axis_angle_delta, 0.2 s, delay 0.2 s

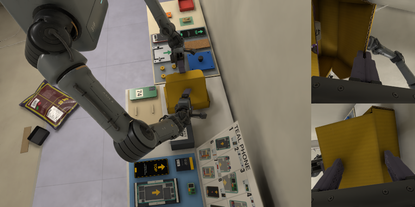R 400 -50 880, 17 84 -52, 12 -54 -83, 86. L 364 78 935, 21 -98 -1, 0 -1 100, 4. Base. Camera 415 -652 1868, -16 50 -85, 99 9 -13

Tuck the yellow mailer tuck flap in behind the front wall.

right position: -0.1 0.2 0.0; rotation: 0.95 0.25 0.18 0.5; gripper: 8.6
left position: 0.1 -0.9 -1.8; rotation: 0.91 0.25 0.32 1.3; gripper: 0.7
base: 0.0 0.0 0.0
